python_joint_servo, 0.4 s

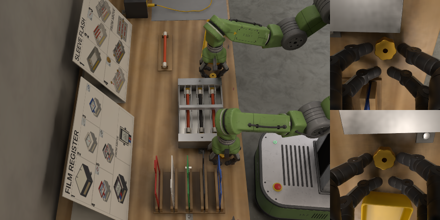R joints -15 7 27 81 117 151 128, 505 -83 19, 1 0 -100, 100 8 1, 32, tips 19 -24 147, 18 24 147, -18 12 143, -18 -12 143. L joints 15 -12 47 78 118 149 108, 454 301 19, 0 0 -100, -100 -8 0, 32, tips 18 24 147, 18 -24 146, -18 -13 143, -18 11 143. Torso joints 739. Base. Camera 540 963 1349, 9 -54 -84, -99 -9 -4
right.servo_j([-0.262, 0.121, 0.465, 1.410, 2.048, 2.635, 2.227])
right.gripper.move(0.032)
right.move_thumb(0.019, -0.024, 0.147)
right.move_index(0.018, 0.024, 0.147)
right.move_middle(-0.018, 0.012, 0.143)
right.move_ring(-0.018, -0.012, 0.143)
left.servo_j([0.269, -0.207, 0.825, 1.359, 2.066, 2.609, 1.882])
left.gripper.move(0.032)
left.move_thumb(0.018, 0.024, 0.147)
left.move_index(0.018, -0.024, 0.146)
left.move_middle(-0.018, -0.013, 0.143)
left.move_ring(-0.018, 0.011, 0.143)
torso.move(0.739)
base.move(0.000, 0.000, 0.000)

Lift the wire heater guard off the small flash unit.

right.servo_j([-0.263, 0.114, 0.489, 1.403, 2.027, 2.660, 2.201])
right.gripper.move(0.034)
right.move_thumb(0.019, -0.025, 0.147)
right.move_index(0.018, 0.025, 0.146)
right.move_middle(-0.018, 0.024, 0.146)
right.move_ring(-0.018, -0.024, 0.147)
left.servo_j([0.269, -0.216, 0.853, 1.350, 2.047, 2.633, 1.862])
left.gripper.move(0.034)
left.move_thumb(0.018, 0.025, 0.147)
left.move_index(0.018, -0.025, 0.146)
left.move_middle(-0.018, -0.023, 0.146)
left.move_ring(-0.018, 0.024, 0.146)
